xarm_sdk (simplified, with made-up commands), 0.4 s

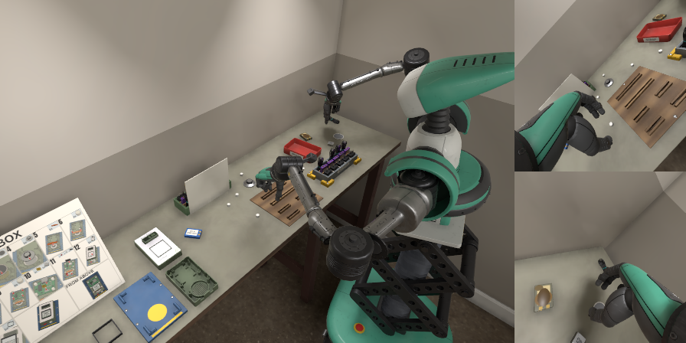R 515 -422 104, 0 1 -100, 30 -95 -1, 43, tips 15 18 125, 24 76 125, 6 76 126, -10 40 66, -21 39 60. L 481 219 143, 0 0 -100, -87 50 0, 43, tips 15 -18 125, 24 -75 125, 6 -76 126, -10 -40 66, -22 -39 59. Base. Camera 79 1049 964, 38 -69 -62, -88 -48 0
right.set_servo_cartesian([514.6, -421.8, 103.8, -179.5, -0.4, 17.6])
right.set_gripper_position(380)
right.move_thumb(14.6, 18.0, 124.6)
right.move_index(24.0, 75.5, 125.3)
right.move_middle(6.3, 76.2, 125.6)
right.move_ring(-9.9, 40.1, 65.8)
right.move_little(-21.0, 39.0, 59.5)
left.set_servo_cartesian([480.7, 218.6, 143.1, 179.7, -0.1, -119.9])
left.set_gripper_position(382)
left.move_thumb(15.2, -17.6, 124.5)
left.move_index(23.6, -75.4, 125.3)
left.move_middle(6.3, -76.1, 125.5)
left.move_ring(-9.6, -39.8, 66.0)
left.move_little(-21.6, -39.1, 59.4)
base.move(0.0, 0.0, 0.0)

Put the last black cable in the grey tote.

right.set_servo_cartesian([514.2, -529.8, 81.5, -180.0, -0.3, -10.2])
right.set_gripper_position(379)
right.move_thumb(14.7, 18.0, 124.9)
right.move_middle(6.3, 76.3, 125.6)
right.move_ring(-10.0, 40.2, 65.2)
right.move_little(-20.7, 39.0, 59.5)
left.set_servo_cartesian([480.8, 218.6, 143.0, 179.7, -0.1, -119.9])
left.set_gripper_position(384)
left.move_thumb(15.3, -17.7, 124.5)
left.move_ring(-9.7, -39.8, 66.0)
left.move_little(-21.4, -39.1, 59.4)
